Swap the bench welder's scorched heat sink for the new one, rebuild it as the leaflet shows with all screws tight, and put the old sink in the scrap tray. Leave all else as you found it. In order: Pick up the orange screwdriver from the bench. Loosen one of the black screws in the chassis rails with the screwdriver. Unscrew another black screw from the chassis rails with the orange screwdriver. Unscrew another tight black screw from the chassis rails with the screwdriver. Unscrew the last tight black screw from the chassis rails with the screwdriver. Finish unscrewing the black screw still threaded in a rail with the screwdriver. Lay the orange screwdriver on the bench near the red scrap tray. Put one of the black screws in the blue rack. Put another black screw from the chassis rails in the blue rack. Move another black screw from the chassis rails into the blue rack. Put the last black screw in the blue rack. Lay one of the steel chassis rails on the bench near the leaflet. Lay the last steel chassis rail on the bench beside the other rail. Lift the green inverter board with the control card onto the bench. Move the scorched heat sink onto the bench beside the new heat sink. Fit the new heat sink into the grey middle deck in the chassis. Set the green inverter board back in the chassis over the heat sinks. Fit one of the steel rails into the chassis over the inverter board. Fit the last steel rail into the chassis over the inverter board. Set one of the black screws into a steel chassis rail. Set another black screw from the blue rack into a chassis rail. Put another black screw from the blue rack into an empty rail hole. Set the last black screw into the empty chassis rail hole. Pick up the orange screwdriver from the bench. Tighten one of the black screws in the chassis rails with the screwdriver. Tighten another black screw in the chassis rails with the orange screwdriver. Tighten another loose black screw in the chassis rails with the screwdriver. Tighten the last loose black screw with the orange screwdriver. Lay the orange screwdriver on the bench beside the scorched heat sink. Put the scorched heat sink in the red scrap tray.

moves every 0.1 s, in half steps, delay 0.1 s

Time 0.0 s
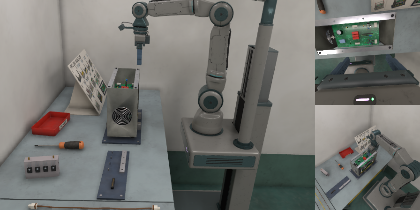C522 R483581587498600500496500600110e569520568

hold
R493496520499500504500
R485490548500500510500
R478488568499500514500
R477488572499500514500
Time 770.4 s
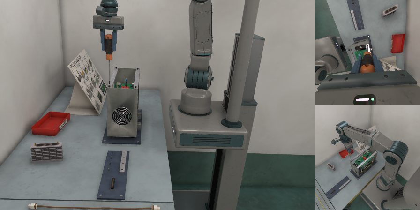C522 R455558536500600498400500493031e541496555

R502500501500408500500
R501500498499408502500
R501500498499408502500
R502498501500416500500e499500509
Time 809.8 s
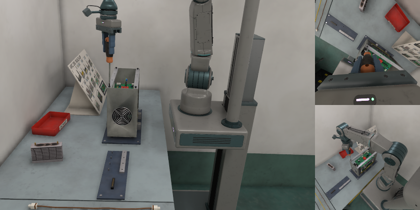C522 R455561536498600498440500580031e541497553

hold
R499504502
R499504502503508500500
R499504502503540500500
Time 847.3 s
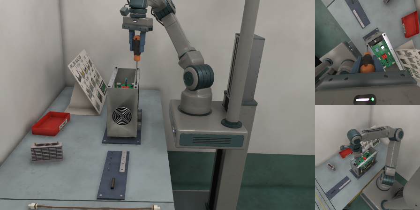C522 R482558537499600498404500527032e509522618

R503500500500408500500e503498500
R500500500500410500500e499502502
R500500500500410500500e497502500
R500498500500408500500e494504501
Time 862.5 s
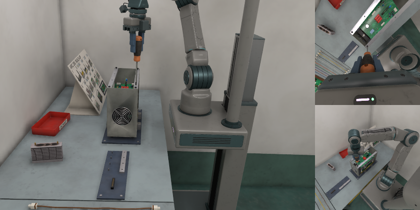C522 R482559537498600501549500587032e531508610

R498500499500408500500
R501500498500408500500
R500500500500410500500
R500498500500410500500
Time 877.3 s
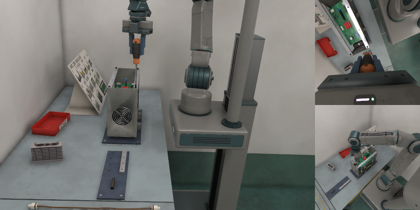C522 R482561537501600502593499462032e550499593

hold
hold
R499498502
R499492502
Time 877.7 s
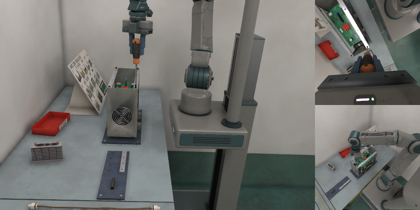C522 R482561537501600501592499461032e550499593

R500488500
R501488498502494501500
R500492497502462501500
R497496500500426500500
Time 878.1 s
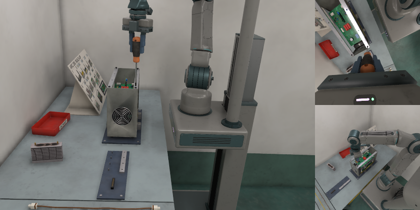C522 R482559537500600503596500473032e550499594

R499498502498412499500e477510525
R499498502498410499500
R500498500500410500500
R498500499500408500500
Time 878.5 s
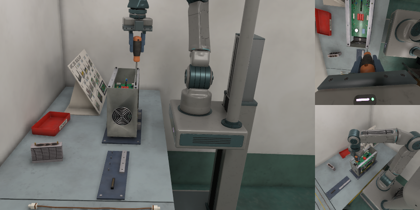C522 R482559537499600502592500539032e543501600

R498502499500408500500
R500500500500410500500e458522534
R500500500500410500500
R500500500500410500500
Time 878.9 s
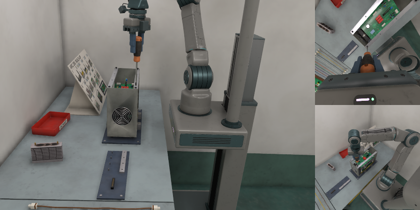C522 R482559537498600501546500589032e534506608

R498500499500410500500
R498498499500408500500
R498498499500408500500
R500500500500410500500
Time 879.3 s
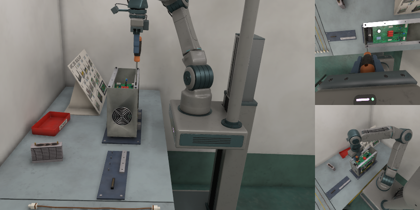C522 R482559537498600499478500598032e520515615

R500500500500410500500
R501500498500410500500e445538511
R501500498500410500500e468520504
R504500498500408500500e486508499
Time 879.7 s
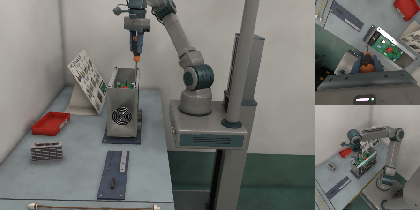C522 R482559537499600498421500562032e509522618

R503498500502408501500e502496497
R500498500502410501500e507494498
R501498498500410500500e500500500
R500500500500408500500e497504500
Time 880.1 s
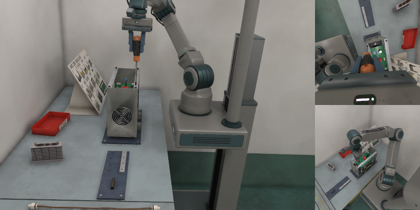C522 R482559537500600498401500489032e509522618

R500500500500408500500e497502500
R500500500500410500500e497502500
R502500501500410500500e504496501
R502500501500408500500e506496502
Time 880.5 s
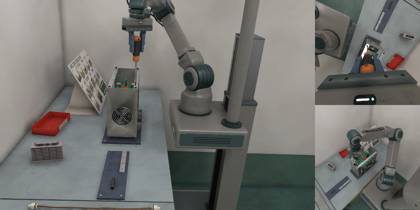C522 R482559537501600498424500435032e509522618

R503500500500408500500e499502502
R502500501500416500500e492508501
R502498501500448500500
R500498500500480500500
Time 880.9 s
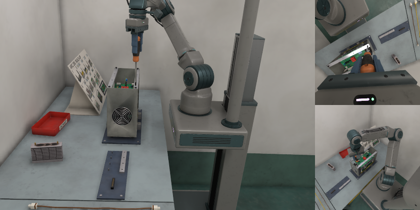C522 R482559537502600499471500404032e507523618

hold
R500500500
hold
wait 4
R501504498
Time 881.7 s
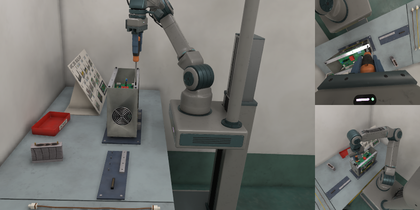C522 R482559537502600499473500404032e507524618

R500508497
R500510497
R500508500
R500508500
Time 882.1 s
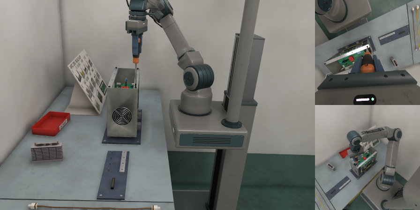C522 R482561537502600500473500404032e506524618

R500508500500502500500
R500504500500516500500
R500504500500530500500e528480498
R498504499500536500500
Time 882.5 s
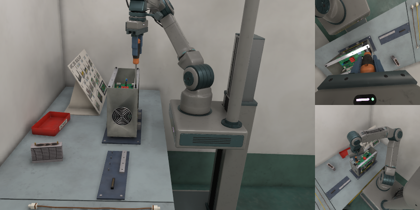C522 R482561537502600499459500409032e509522618

R500504497500534500500
R500504497500522500500
R500504500
hold
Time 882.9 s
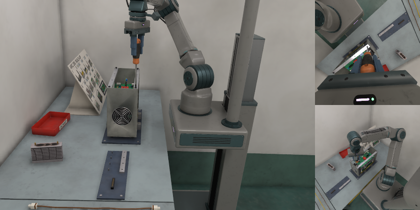C522 R482561537502600499448500415032e513519617

hold
hold
R500504500500534500500
R500504500500570500500
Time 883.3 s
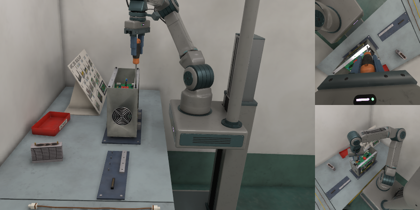C522 R482561537502600498440500420032e515518617

R502504501502582501500
R500504500502584501500
R499504502501584498500e564460467
R499504502501584498500
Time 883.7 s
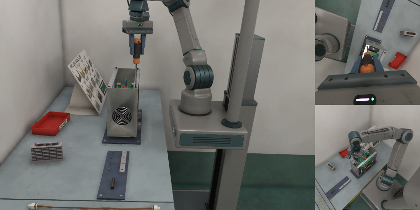C522 R482561537501600497405500470032e528510612

R500504500503584500500
R500504500503584500500
R499504502501584498500e550474459
R500504503501584498500
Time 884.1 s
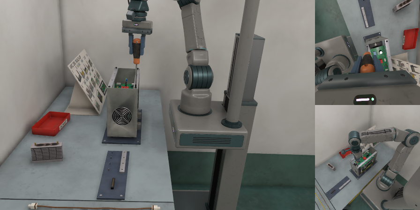C522 R482561537499600497405500531032e539504604

R500504503503586500500
R499504502503586500500
R498504503501584498500
R498504503501578498500e515490479
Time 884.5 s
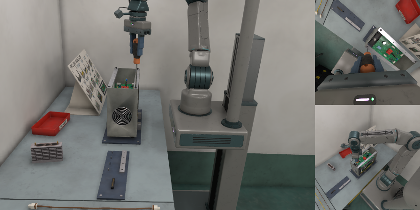C522 R482561537498600498446501584032e546500598

R499504502503550500500
R500504500503520500500
hold
hold
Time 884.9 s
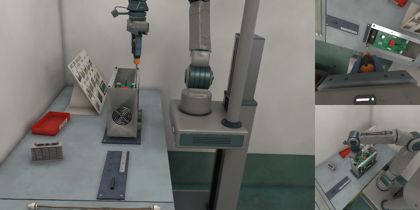C522 R482561537498600499459500591032e547500596

R500504503500530500500
R500504503500558500500e500500500
R500504503503570500500
R499504502501566498500e497502500
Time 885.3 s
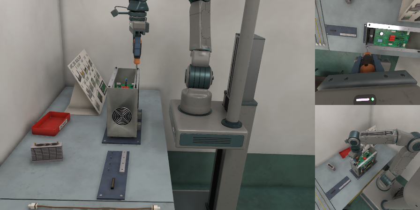C522 R482561537498600499491501600032e547499596

R500504503502542501500
hold
hold
hold
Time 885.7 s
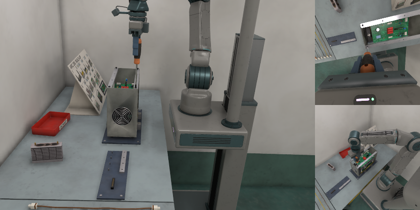C522 R482561537497600499508501600032e547500597

R499504502501526498500
R500504503501544498500e503496492
R502504501503534500500
hold
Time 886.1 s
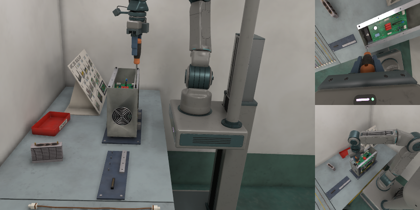C522 R482561537498600500528501596032e547500596

hold
R499504502503520500500
R499504502501532498500e500500497
R500504503502524501500
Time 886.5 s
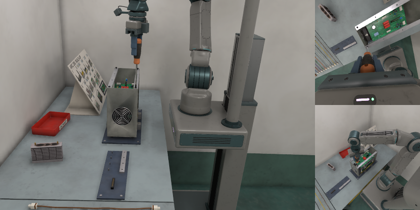C522 R482561537498600500539500592032e547500596

hold
hold
hold
R499504502503514500500
